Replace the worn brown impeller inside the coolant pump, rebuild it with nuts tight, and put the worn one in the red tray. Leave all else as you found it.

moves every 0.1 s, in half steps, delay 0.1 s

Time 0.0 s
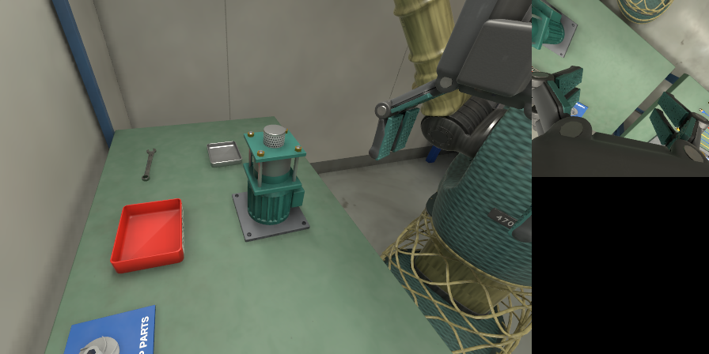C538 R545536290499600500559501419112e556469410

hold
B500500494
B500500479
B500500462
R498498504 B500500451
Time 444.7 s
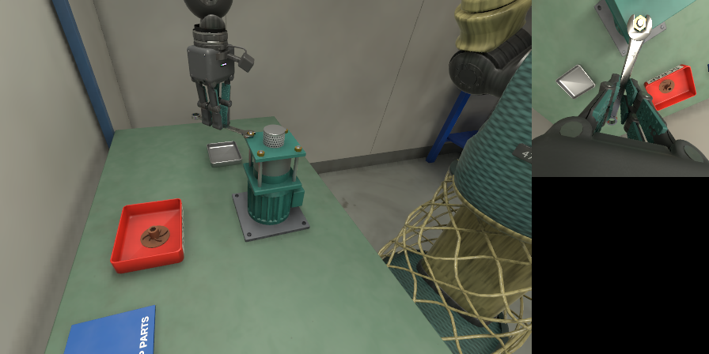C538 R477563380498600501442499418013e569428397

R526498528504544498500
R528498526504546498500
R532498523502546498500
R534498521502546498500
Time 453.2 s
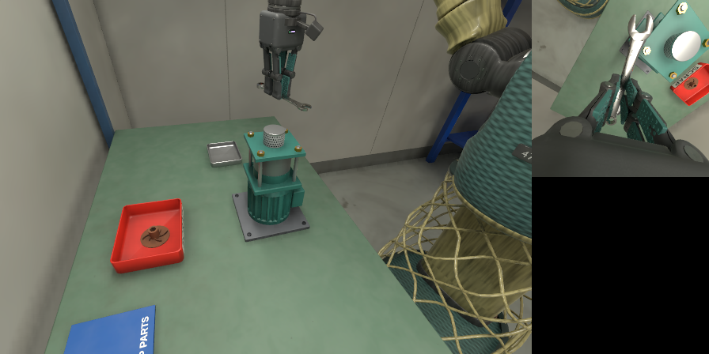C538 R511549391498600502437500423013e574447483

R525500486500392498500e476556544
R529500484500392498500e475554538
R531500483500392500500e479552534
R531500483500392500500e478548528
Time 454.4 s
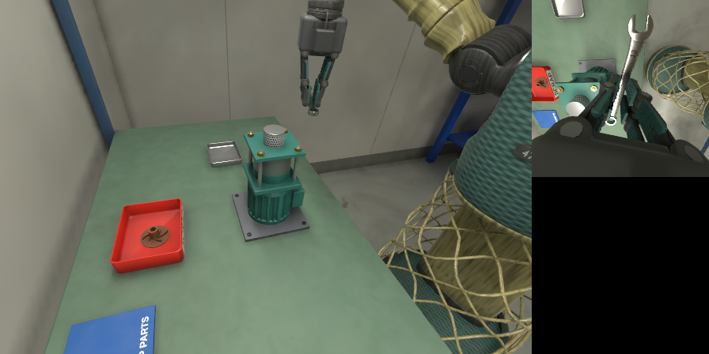C538 R529550381500600499598500517013e560473496

R523500488500392498500e484522499
R523500488500392498500e484520497
R521502488500392498500e482520498
R519504488500392500500e482520498
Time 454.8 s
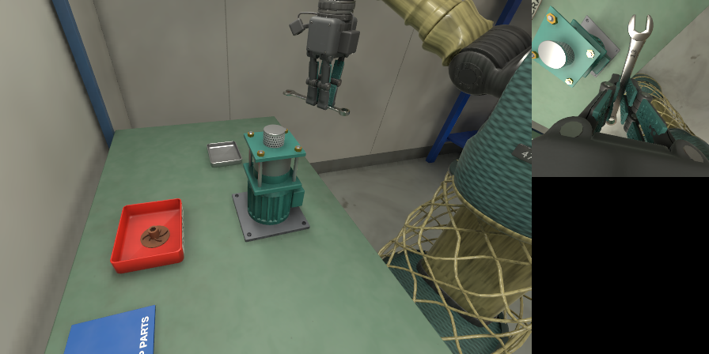C538 R534550378502600500555499583013e556478496

R517504491498392500500
R515506493500390498500
R511508493500390498500
R507510493500392500500e484522495
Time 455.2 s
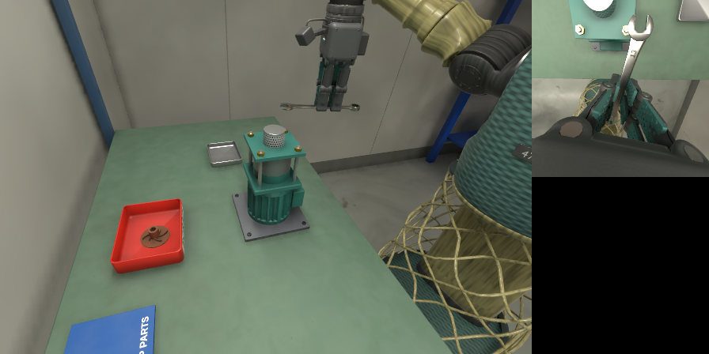C538 R537552377502600501477499597013e553481494

R506512496500394500500
R504528500500420498500e490512497
R502544500500458498500e492508497
R502546498500484500500
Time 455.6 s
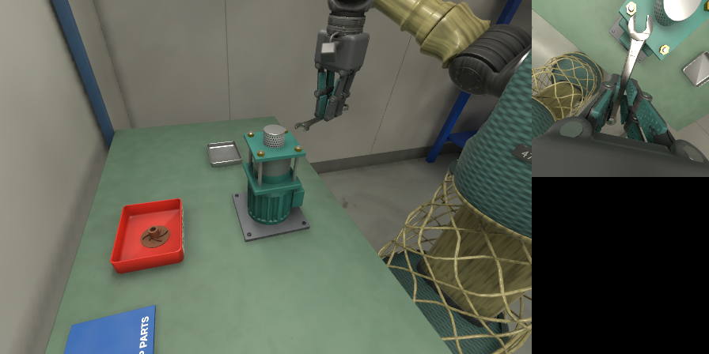C538 R538558376502600503428500569013e550485494

R502538498
R500522500
R502508500498500500500
hold
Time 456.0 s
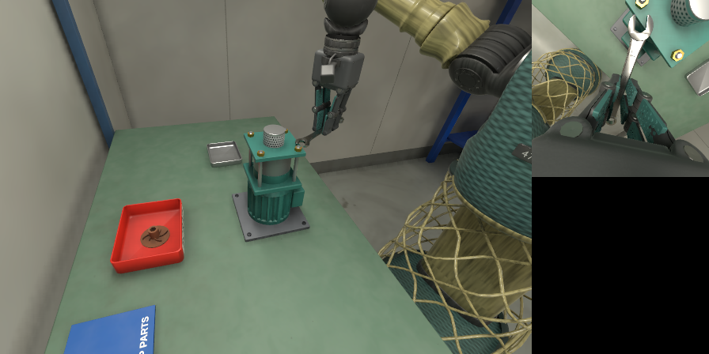C538 R538563376502600502426500568013e549486493

hold
R495500490
R491502483500498500500
R489500483500494500500
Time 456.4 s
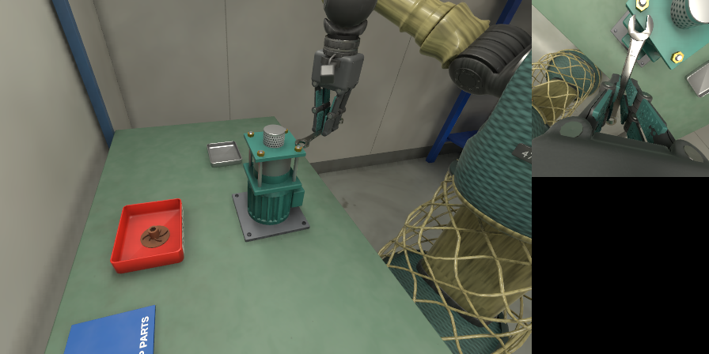C538 R537564375502600502426500567013e548485491

R491498489500494502500
R499500490500502502500
R505500486500512500500
R501500488500506500500
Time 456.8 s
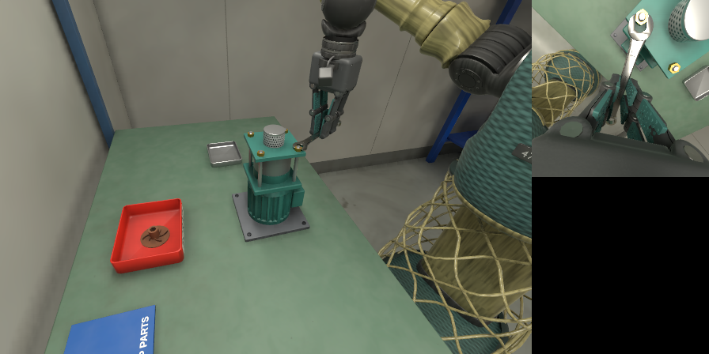C538 R536564372501600502427499569013e547483489

R496498494500496500500
hold
hold
hold
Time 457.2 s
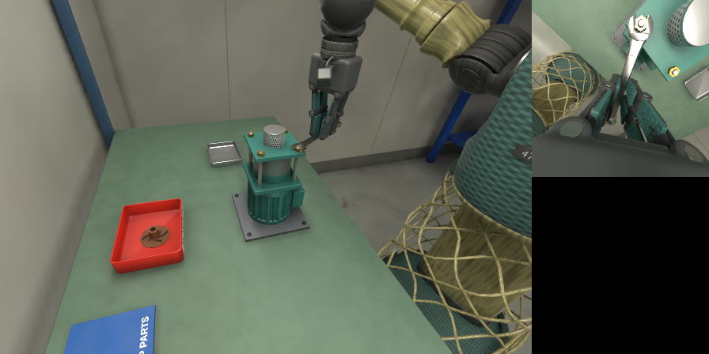C538 R536564371501600502426500567013e547483488

R509500491500516500500
R518500480500532500500
R520498474500538500500e492480475
R520498472500538498500
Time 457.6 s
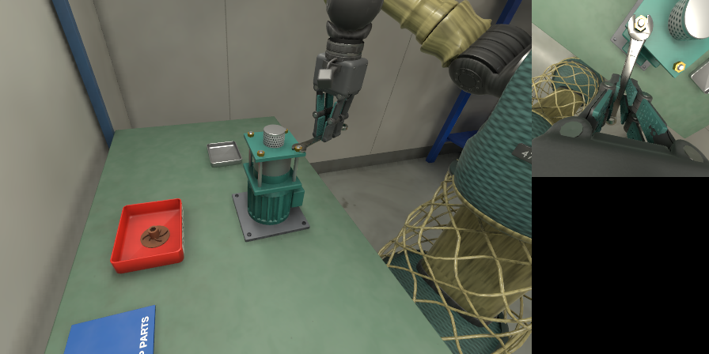C538 R539564368501600502440499580013e546480484

R516498473500538498500
R516498471498538498500
R514498471498538500500
R511498469500540500500
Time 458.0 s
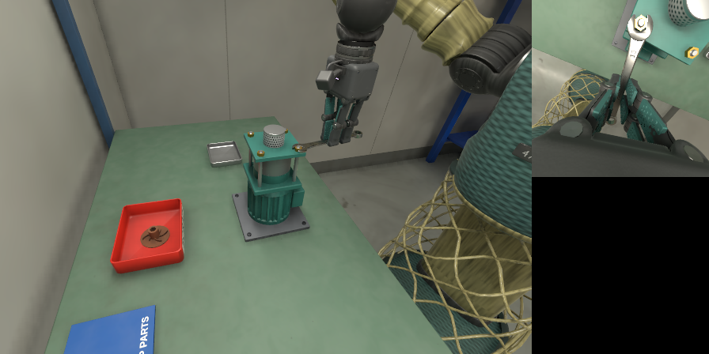C538 R542564363502600502464499593013e545474478

R509498467500540500500e493478466
R507498467498540500500
R505498467498540500500
R503498466498542500500
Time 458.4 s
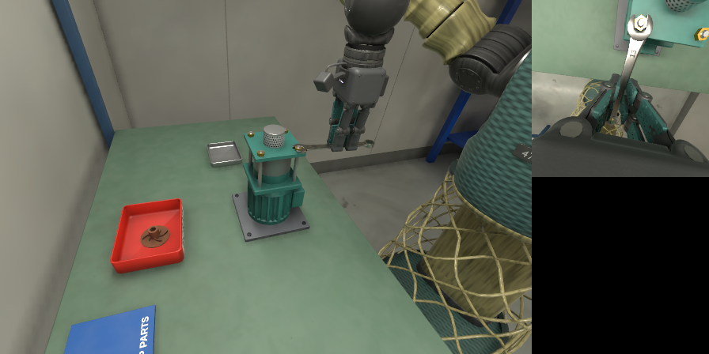C538 R543564357502600502491499600013e544469470

R501500464498542500500
R499500464498542500500
R495500466498540500500e497480464
R493500466498542500500e497482466
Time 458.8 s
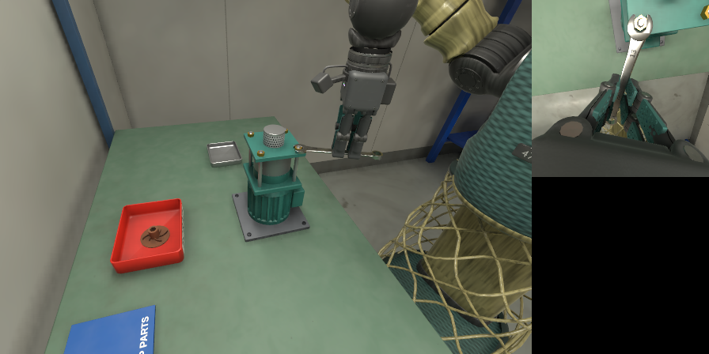C538 R543564350502600501520498598013e543463462

R491500465498542502500e499482466
R489500465498542502500e501480464
R485500467498542502500e501480466
R483500467498544502500e501478466
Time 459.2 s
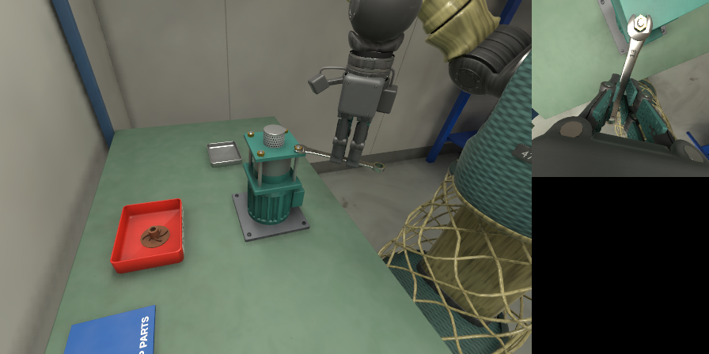C538 R541564344502600501546498589013e543459455

R481500467498544502500e503480468
R479500470498544502500e505480467
R477500470498544502500e505480469
R474500472498544502500e505480469
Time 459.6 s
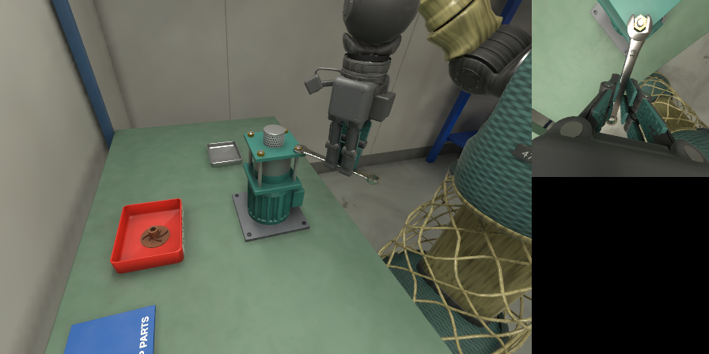C538 R538564339503600500569498572013e543456448

R472500474498546502500e505480469
R470500474498546504500e508480471
R468500477498546504500e508482473
R468500479498546504500e508482473
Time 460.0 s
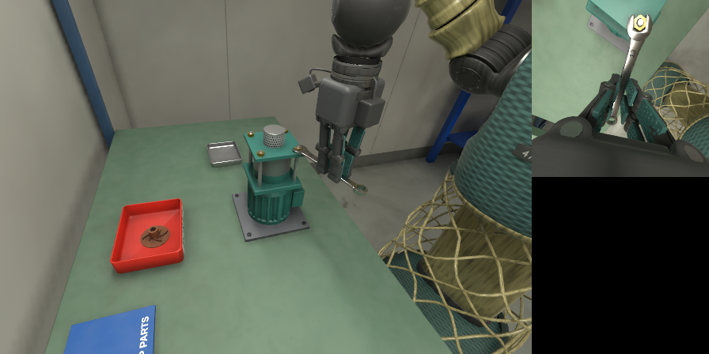C538 R533564335502600500587498550013e544453442

R466500481498546504500
R464500483498546504500
R463500487500548504500
R461500489500548504500
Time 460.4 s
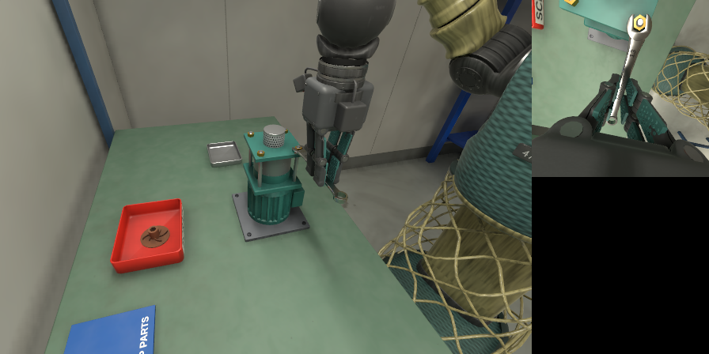C538 R527564332502600499597498524013e545450438

R459500491500548504500e510482477
R459500493500548504500e510484479
R458500498500550504500e512482479
R458500500500550504500e514480479
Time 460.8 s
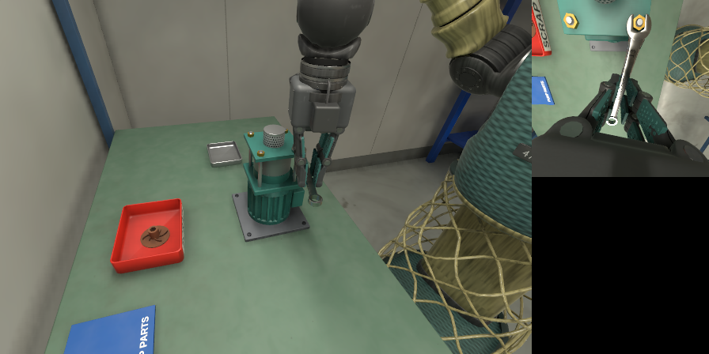C538 R521564331502600499600498496014e546449435

R458500504500550504500e514480479
R460500505500548504500e516480481
R470500507502534504500e513484485
R480500504e509488489
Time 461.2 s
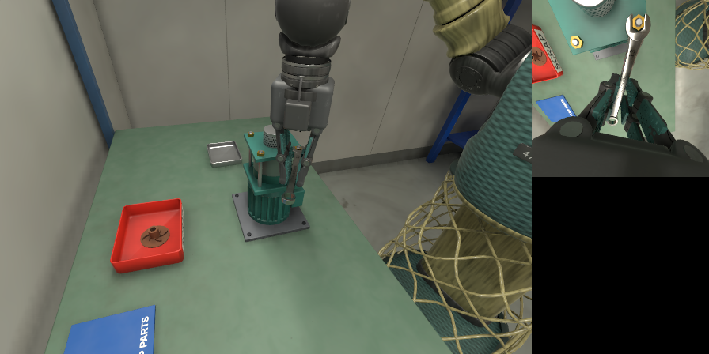C538 R515564332501600498596498473014e547447433

Re507490489
hold
R486498503502514504500
R478498506500522504500
R473498508500530504500
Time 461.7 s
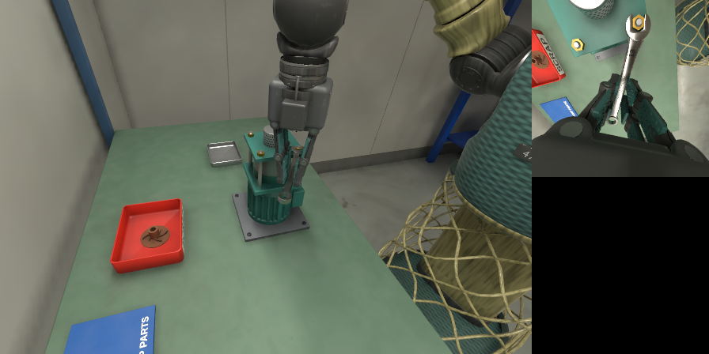C538 R515564332501600498595499469014e547446432

R477498508502526504500
R482498504
R486498503
hold
hold
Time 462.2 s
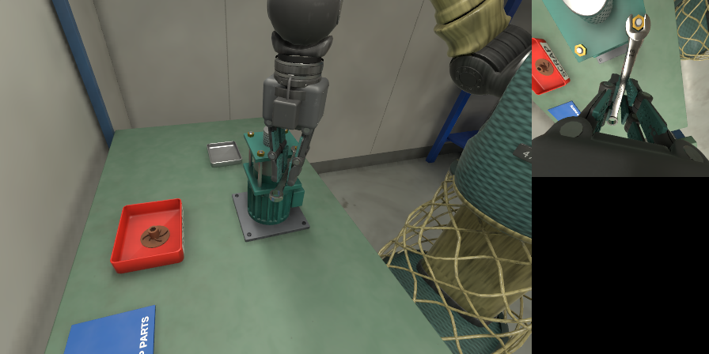C538 R513564332500600498593499464014e548446432

R481500508502522502500
R473500510500530502500
R477500508500526504500
hold
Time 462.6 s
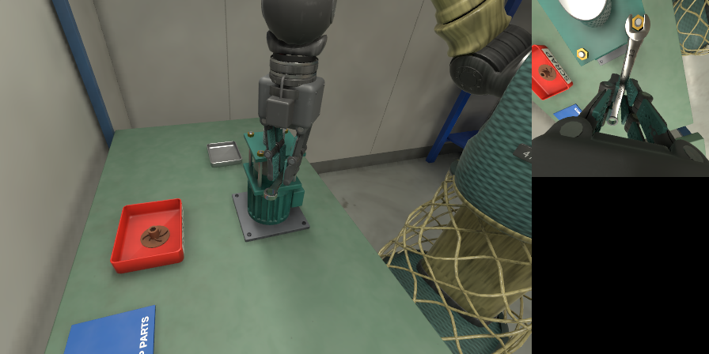C538 R512564333501600498590499456014e548445431

R486500505502514504500
hold
hold
R483500507502518504500
R481500508502522504500
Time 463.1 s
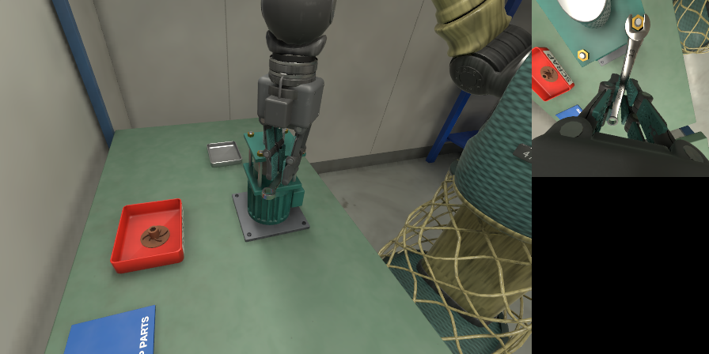C538 R511564333500600498589499455014e549445431

R481500508
Re504494496
hold
hold
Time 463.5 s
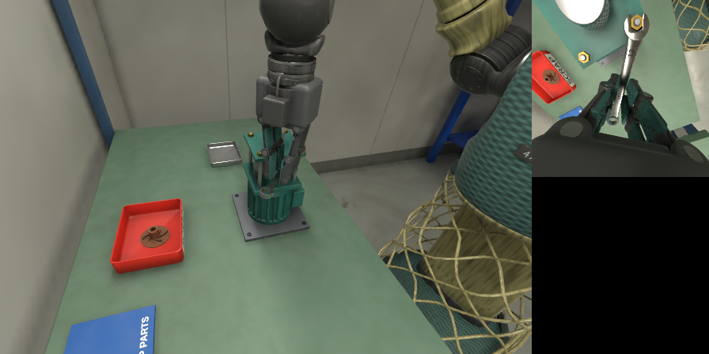C538 R511564333500600499588499452015e548445431

R479500510500520504500
R475500512500526504500
hold
R475500512502518506500
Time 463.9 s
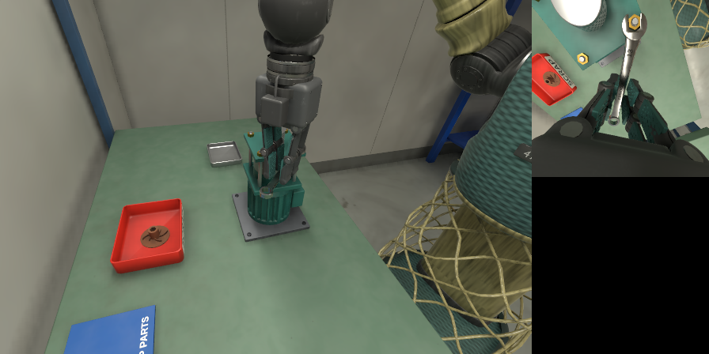C538 R511564333501600498585498448017e548445431

R475500512
hold
R475500512502512506500
R483500507502502506500
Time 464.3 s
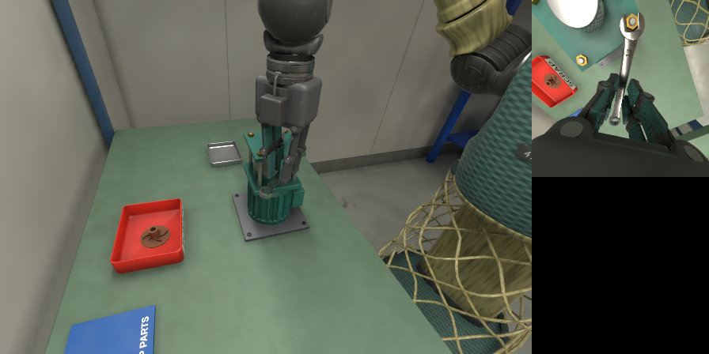C538 R511564334501600498585498447018e549445431

R490500503502492506500
R498500500502488504500
R504500496502488504500
R503500494502494504500
